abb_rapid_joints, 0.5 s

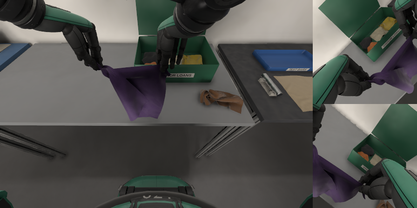R joints 137 41 -105 128 85 -67 83, 414 -17 274, -2 12 -99, 99 17 0, 0, tips 15 42 125, 24 53 126, 4 50 125, -13 47 122, -28 49 109. L joints 110 71 -75 135 85 -80 52, 407 159 285, -2 -5 -100, -97 26 0, 0, tips 16 -42 125, 21 -53 126, 4 -49 126, -13 -47 122, -28 -49 110. Torso joints 231. Base. Head 0 46. Camera 139 0 473, 59 0 -81, 0 -100 0
T_ROB_R: MoveAbsJ [137.2,40.9,-104.7,127.6,84.9,-67.4,83.0], vmax, fine, tool0;
T_ROB_R: g_MoveTo 0.0;
T_ROB_R: Set_thumb [15.0,41.8,125.1];
T_ROB_R: Set_index [23.6,52.5,126.4];
T_ROB_R: Set_middle [3.6,50.2,125.1];
T_ROB_R: Set_ring [-12.7,46.9,122.0];
T_ROB_R: Set_little [-27.6,49.0,109.4];
T_ROB_L: MoveAbsJ [110.0,71.2,-74.9,134.9,85.1,-80.1,51.7], vmax, fine, tool0;
T_ROB_L: g_MoveTo 0.0;
T_ROB_L: Set_thumb [15.8,-41.9,124.8];
T_ROB_L: Set_index [21.0,-52.9,126.4];
T_ROB_L: Set_middle [4.0,-49.1,125.7];
T_ROB_L: Set_ring [-12.7,-47.4,121.9];
T_ROB_L: Set_little [-27.8,-49.0,109.6];
Set_torso [231.4];
Set_base [0.0,0.0,0.0];
Set_head [0.0,45.7];

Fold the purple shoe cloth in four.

T_ROB_R: MoveAbsJ [139.1,39.2,-103.7,128.2,86.6,-71.0,84.1], vmax, fine, tool0;
T_ROB_R: Set_thumb [16.1,58.6,118.9];
T_ROB_R: Set_index [20.5,40.0,121.5];
T_ROB_R: Set_middle [4.1,47.0,123.4];
T_ROB_R: Set_ring [-12.6,47.6,121.9];
T_ROB_R: Set_little [-27.7,49.7,109.4];
T_ROB_L: MoveAbsJ [109.8,71.4,-75.4,136.7,81.7,-82.4,58.7], vmax, fine, tool0;
T_ROB_L: Set_thumb [16.4,-58.2,118.7];
T_ROB_L: Set_index [19.9,-41.5,122.2];
T_ROB_L: Set_middle [4.5,-44.0,123.1];
T_ROB_L: Set_little [-27.7,-49.0,109.6];
Set_base [0.1,0.0,0.0];
Set_head [0.0,45.6];
